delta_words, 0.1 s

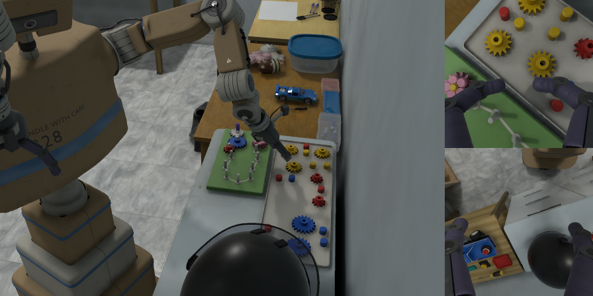R -326 499 546, 0 100 0, 56 0 83, 126, tips 0 -74 146, 0 74 147. L 162 807 1053, 45 85 27, 50 1 -87, 31, tips 0 24 130, 0 -23 130. Base. Camera 856, 0 60 80, 100 0 0

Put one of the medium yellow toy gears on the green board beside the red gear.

R right 1 L right 39 down 20 near 14 cw 8 open 1t500500500i500500500 B500500500
